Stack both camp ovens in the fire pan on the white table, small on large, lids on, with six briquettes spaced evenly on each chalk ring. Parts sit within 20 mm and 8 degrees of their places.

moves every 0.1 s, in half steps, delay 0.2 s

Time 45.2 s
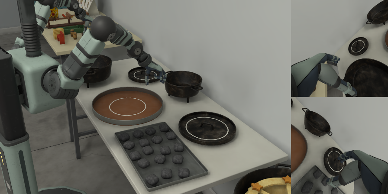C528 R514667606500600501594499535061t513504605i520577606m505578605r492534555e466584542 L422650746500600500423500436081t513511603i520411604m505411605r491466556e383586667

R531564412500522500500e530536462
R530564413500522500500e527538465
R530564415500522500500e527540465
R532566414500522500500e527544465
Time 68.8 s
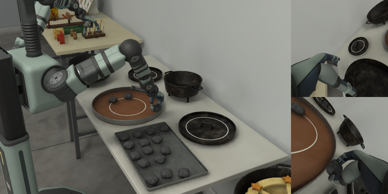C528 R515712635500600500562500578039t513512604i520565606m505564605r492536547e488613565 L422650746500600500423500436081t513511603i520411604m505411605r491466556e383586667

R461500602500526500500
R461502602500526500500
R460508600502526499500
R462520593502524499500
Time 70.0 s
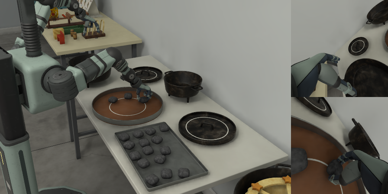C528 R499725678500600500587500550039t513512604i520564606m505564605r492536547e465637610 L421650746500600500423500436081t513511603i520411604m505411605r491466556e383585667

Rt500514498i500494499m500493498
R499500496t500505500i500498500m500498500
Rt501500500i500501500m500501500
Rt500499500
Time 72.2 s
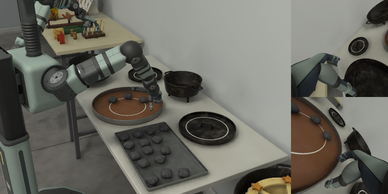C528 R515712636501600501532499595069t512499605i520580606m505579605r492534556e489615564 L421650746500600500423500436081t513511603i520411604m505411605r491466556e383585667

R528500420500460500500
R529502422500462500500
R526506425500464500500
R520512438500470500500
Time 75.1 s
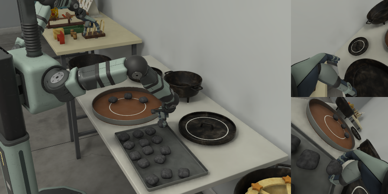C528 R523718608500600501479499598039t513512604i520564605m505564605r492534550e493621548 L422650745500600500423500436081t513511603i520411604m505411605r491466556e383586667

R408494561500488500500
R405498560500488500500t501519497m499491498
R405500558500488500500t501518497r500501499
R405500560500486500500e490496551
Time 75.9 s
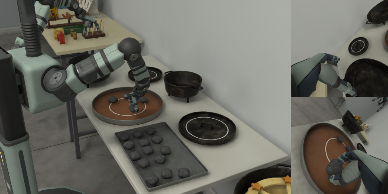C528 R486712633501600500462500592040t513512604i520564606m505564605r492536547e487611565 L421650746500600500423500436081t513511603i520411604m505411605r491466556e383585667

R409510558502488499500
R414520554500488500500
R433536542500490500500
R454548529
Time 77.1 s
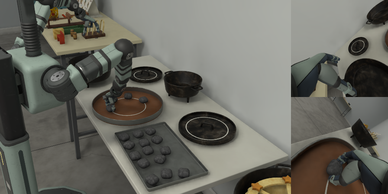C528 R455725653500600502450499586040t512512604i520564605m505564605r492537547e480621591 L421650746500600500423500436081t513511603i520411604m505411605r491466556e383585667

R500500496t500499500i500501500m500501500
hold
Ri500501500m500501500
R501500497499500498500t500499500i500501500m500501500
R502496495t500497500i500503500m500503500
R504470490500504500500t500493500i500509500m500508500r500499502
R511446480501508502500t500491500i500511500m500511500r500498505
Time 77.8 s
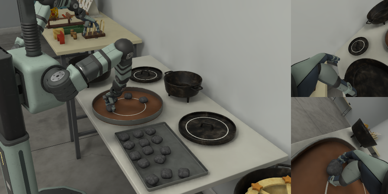C528 R455725653500600501450499586044t512509604i520566606m506566605r492537547e479621591 L421650746500600500423500436081t513511603i520411604m505411605r491466556e383585667

R526438457501520502500t500491500i500511500m500511500r500498505
R540450434500530500500t501495500r500498505e520456425
R549470422500538500500r500499504
R552488419500538500500
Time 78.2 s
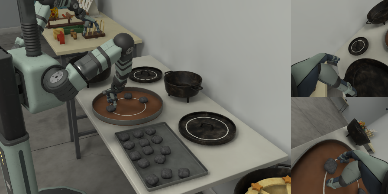C528 R459715647500600501459499591065t512500604i520578606m506578605r492534552e480613585 L421650746500600500423500436081t513511603i520411604m505411605r491466556e383585667

R553498418500538500500
R553500418500538500500r500500501
R552502419500538500500
R552502419500538500500
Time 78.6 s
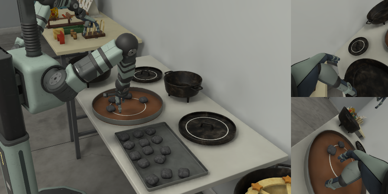C528 R470713630500600501485499599068t513499604i520580606m506579605r492534555e485608568 L422650746500600500423500436081t513511603i520411604m505411605r491466556e383585667

R552502419500538500500
R552500419500538500500
R552500419498540501500
R552502419498540501500
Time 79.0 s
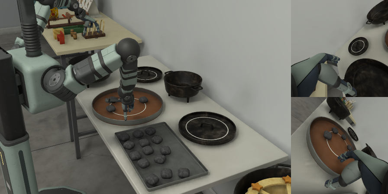C528 R482713613500600502513498599068t513499604i520580606m506579605r492534555e487607551 L422650746500600500423500436081t513511603i520411604m505411605r491466556e383585667

R552502421499538498500e490508422
R552500421499538498500
R552500419500538500500
R552500421500538500500
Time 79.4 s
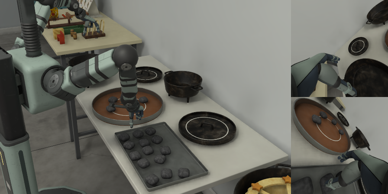C528 R493713597501600501541499591068t513499604i520580606m506579605r492534555e485608534 L422650746500600500423500436081t513511603i520411604m505411605r491466556e383586667

R552502421500538500500
R552502421497538499500
R552502421497538499500e484486483
R552500419499538498500e491474514
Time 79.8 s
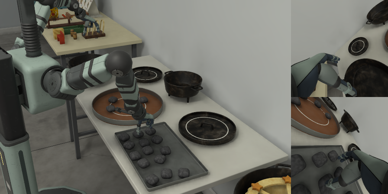C528 R504714580500600502565499576068t513499604i520580606m506579605r492534555e481608521 L422650745500600500423500436081t513511603i520411604m505411605r491466556e383586667

R553500418500540500500e497472531
R553500418500540500500e502478536
R552498421499538498500e502490521
R552500421499538498500e501498508
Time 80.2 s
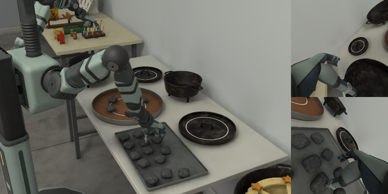C528 R516714563501600501583499555068t513499604i520580606m506579605r492534555e478604521 L422650745500600500423500436081t513511603i520411604m505411605r491466556e383586668

R552500419500538500500e507500517
R552500419498538501500
R552500421497538499500
R552500421499540498500
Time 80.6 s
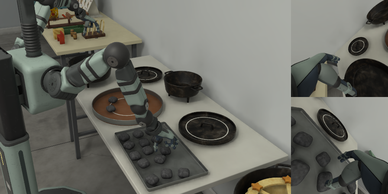C528 R527715546501600501595499530068t513499604i520580606m506579605r492534555e479602525 L422650745500600500423500436081t513511603i520411604m505411605r491466556e383586667

R550500422500538500500
R547500425500536500500
R539500437499530498500
R530500451499524498500
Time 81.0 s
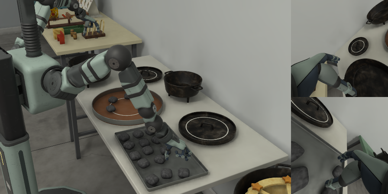C528 R538715529501600501600499503068t513499604i520580606m506579605r492534555e480605524 L422650745500600500423500436081t513511603i520411604m505411605r491466556e383586667

R517498474499514498500
hold
hold
R496498500
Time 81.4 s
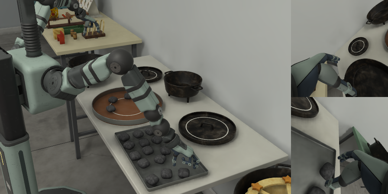C528 R544715521501600501599499488068t513499604i520580606m506579605r492534555e481608523 L422650745500600500423500436081t513511603i520411604m505411605r491466556e383586667

R496500500t500502500m500498500
R498512501t500506500i500496500m500495500
R499526503t500509500i500493500m500491500
R498534501t500511500i500490500m500489500
R498536501500502500500t500511500i500490500m500489500
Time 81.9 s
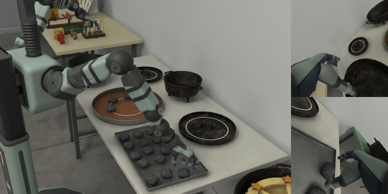C528 R544716521502600500599498488065t513501604i520579606m506578605r492534555e482608523 L422650745500600500423500436081t513511603i520411604m505411605r491466556e383586667

R496530500t500504500i500490500m500495500
R497520499500500500500t500504500i500496500m500495500
R498508501t500499500m500499500
Rt500507499i500498499m500497499r500500499
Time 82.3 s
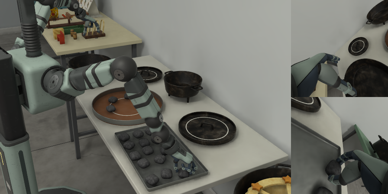C528 R544724521501600500599499487042t513512604i520567606m506566605r492534555e485614522 L422650745500600500423500436081t513511603i520411604m505411605r491466556e383586667

Rt501515498i499493499m500494499r500500498
Rt501521496i499490498m499491497r500500497
Ri499491499
Rt502521496i499490499m500489498r500500498
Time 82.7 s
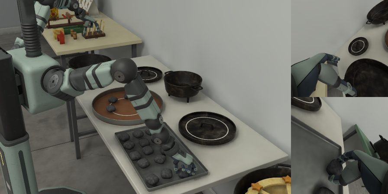C528 R544725521501600500599499487040t513513604i520565605m506565605r492534554e485615522 L422650745500600500423500436081t513511603i520411604m505411605r491466556e383586667

Rr500500498
R496498500m500490498r500500498
R495480504i499490498r500500498
R493456514500496500500
R487438538500490500500t501518497i499491499m500491498r500500498e479448517
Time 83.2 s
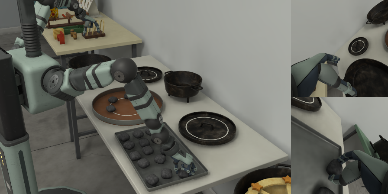C528 R544724521501600500599499487039t513513604i520565606m505564605r492534551e485615522 L422650745500600500423500436081t513511603i520411604m505411605r491466556e383586667

R475438562500484500500r500501498e477446522
R467456584500478500500t501517497i499492499
R465476596500476500500t501516497m500492498r500501499
R465490600500474500500t501515497i500493498r500501499
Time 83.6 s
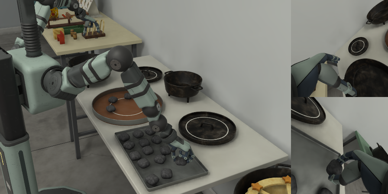C528 R541713530501600500600499496039t513513604i520565606m505564605r492534549e481605525 L422650745500600500423500436081t513511603i520411604m505411605r491466556e383586667

R464498603500472500500t501514498i500493499m500493498
R463500601500474500500
R463498601500474500500t501516497i499492499m499492498r500501499
R463500601501474502500t501517497
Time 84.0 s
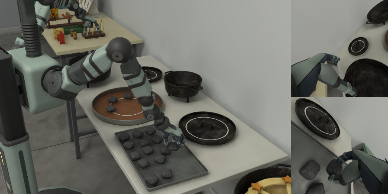C528 R533712552501600500599499515039t513513604i520565605m506564605r492535548e480601533 L422650745500600500423500436081t513511603i520411604m505411605r491466556e383586667

R464500603501474502500
R464500603500474500500
R463498601502472499500e504502552
R463498601502472499500e502504553
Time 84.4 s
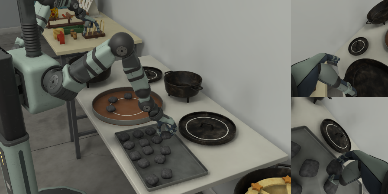C528 R526712574500600500594500533039t513513604i520565605m505564605r492536547e482599544 L422650745500600500423500436081t513511603i520411604m505411605r491466556e383586667

R465498600500474500500e500506558
R465500600500474500500e496506564
R465500600500474500500e494508565
R464500603500474500500
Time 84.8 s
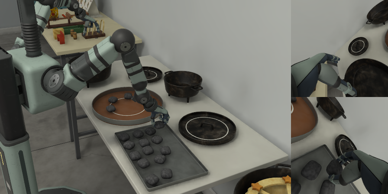C528 R519712595501600500586499551039t513513604i520565605m505564605r492536547e482600556 L422650745500600500423500436081t513511603i520411604m505411605r491466556e383586667

R464498603502474499500
R465500600502474499500
R465500600500474500500
R465500600500472500500
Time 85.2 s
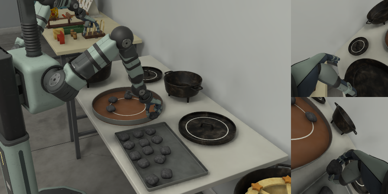C528 R511712617501600500574499567039t513513604i520565605m505564605r492536547e480601569 L422650746500600500423500436081t513511603i520411604m505411605r491466556e383586667

R465502600500472500500
R465512596500474500500
R467522591503478501500
R474536571503482501500
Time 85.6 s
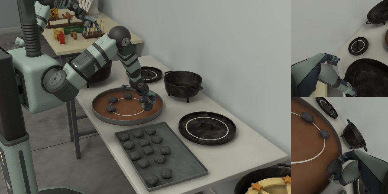C528 R504713639501600500560500580039t513513604i520565605m505564605r492536547e476604582 L421650746500600500423500436081t513511603i520411604m505411605r491466556e383585667

R483546548502486499500
R493546525
R497536510500498500500
R498518501
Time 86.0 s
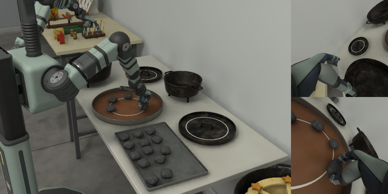C528 R499722653500600501550499587039t513513604i520565605m505564605r492536547e475613592 L421650746500600500423500436081t513511603i520411604m505411605r491466556e383585667

hold
R499504496t501519497m501491498
hold
Rt500515498i499494499m500493499
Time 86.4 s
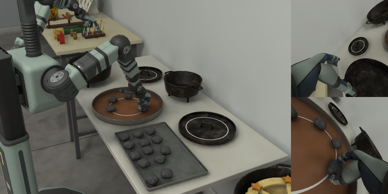C528 R499725654500600501550499587039t513513604i520564605m505564605r492536547e476618594 L421650746500600500423500436081t513511603i520411604m505411605r491466556e383585667

R499502496t500505500i500498500m499498500
Rt500499500i500501500m499500500
Rm500501500
Ri500501500m500501500
Rt500499500i500501500m500501500
R500496494t500498500i500503500m500503500
R499470487500502500500t500494500i500508500m500508500r500499502
R503444475500504500500t500491500i500511500m500512500r500499504
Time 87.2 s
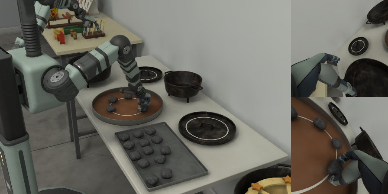C528 R499725654500600500550500587044t512510605i520566605m505566605r492536547e476618594 L421650746500600500423500436081t513511603i520411604m505411605r491466556e383586667

R509438447500512500500t500490500i500511500m500512500r500499504
R516450416500520500500m500507500r500499505
R521470397500524500500t500497500i500503500r500499504
R521490390500524500500r500499504
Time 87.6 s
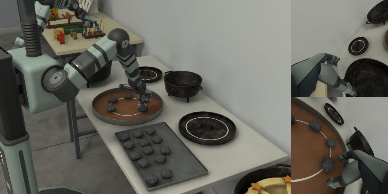C528 R500715646500600500555500584065t512501605i520578606m505578605r492535550e475609589 L421650746500600500423500436081t513511603i520411604m505411605r491466556e383585667

R522500388500524500500
R522502388500526500500
R522502388500526500500
R520502389500524500500
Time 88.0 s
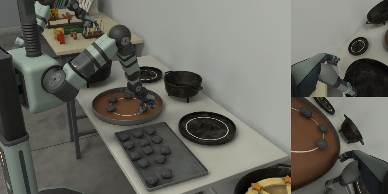C528 R505713623500600500568499573068t512499605i520580606m505579605r492534555e477602577 L422650746500600500423500436081t513511603i520411604m505411605r491466556e383586667

R520502389500524500500
R523502390500526500500
R521502390500526500500
R521502390498524501500
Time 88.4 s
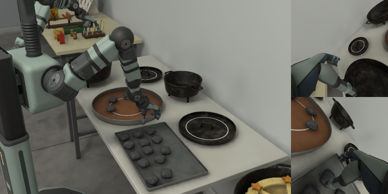C528 R510713600501600501581499559068t512499605i520580606m505579605r492534555e481600563 L421650746500600500423500436081t513511603i520411604m505411605r491466556e383586667

R521502390500524500500e505502421
R520502389500526500500e500504420
R520502389499526498500e494504427
R521502390499524498500e489504435
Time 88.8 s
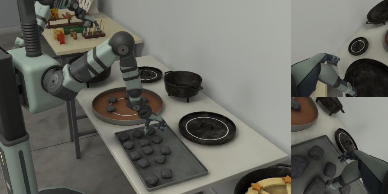C528 R514714577501600501590499543068t512499605i520580606m505579605r492534555e482599546 L422650746500600500423500436081t513511603i520411604m505411605r491466556e383585667

R521502392500524500500e487504441
R523500390500526500500e485504448
R523500390498526501500e488502460
R521502390498524501500e497502486
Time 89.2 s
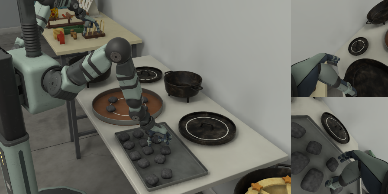C528 R519715554501600501597499526068t512499605i520580606m505579605r492534555e480600531 L422650745500600500423500436081t513511603i520411604m505411605r491466556e383586667

R520502393499524498500e503504497
R519500397499524498500e509508507
R515500414500520500500e510510503
R512500433500516500500
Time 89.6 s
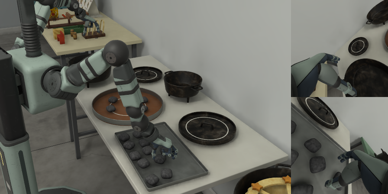C528 R524715531501600500600499508068t512499605i520580606m505579605r492534555e478601526 L422650745500600500423500436081t513511603i520411604m505411605r491466556e383586667

R505500464
R501498487
hold
hold
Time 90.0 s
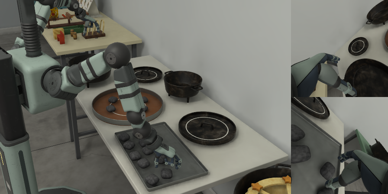C528 R526716519501600500600499499068t512499605i520580606m505579605r492534555e479603525 L422650745500600500423500436081t513511603i520411604m505411605r491466556e383586668

R498512501t500501500i500499500m500498500
R500526500500498500500t500505500i500496500m500495500
R500536500t500508500i500492500m500491500
R500536500t500510500i500490500m500490500
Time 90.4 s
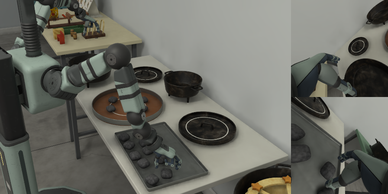C528 R526717519501600500600499499067t512499605i520579606m505579605r492534555e479603524 L422650746500600500423500436081t513511603i520411604m505411605r491466556e383586668

R498530501t500511500i500489500m501489500
R496520501t500510500i500490500m501495500
Rt500503500i500496500m500495500
R497502499t500499500m500499500
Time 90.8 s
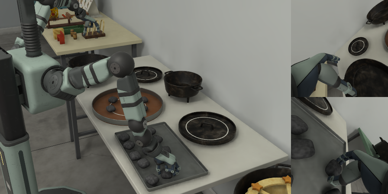C528 R527724519501600500600499500044t512511605i520568606m505567605r492534555e482610522 L422650745500600500423500436081t513511603i520411604m505411605r491466556e383586668

Rt501507499i500496499m500495499r500500499
Rt501515498i499493499m500493498r500500498
Rt502520496i499491498m500491497
Rr500500498
Rt502521496i499489499m499489498r500500498
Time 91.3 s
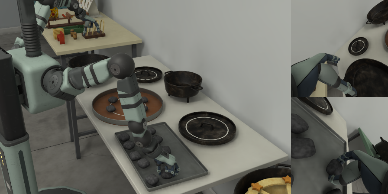C528 R527725519501600500600499500040t512512605i520565605m506565605r492534554e483611521 L422650745500600500423500436081t513511603i520411604m505411605r491466556e383586668

R496496501500498500500r500500498
R495476504r500500498
R493454514500494500500r500500498
R483440537499486498500t501519496i499491498m500491497r500500498
R472440565499476498500t501517497m500492498r500500498
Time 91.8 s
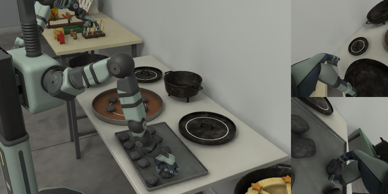C528 R526723520501600500600499501039t513513604i520564606m505564605r492534551e482609522 L422650745500600500423500436081t513511603i520411604m505411605r491466556e383586668

R463456584500468500500t500515497i500492498r500501498e478458530
R459476596501464502500e486474525
R456492600501462502500t501517497
R457498601500462500500t501519497i499492499r500501499
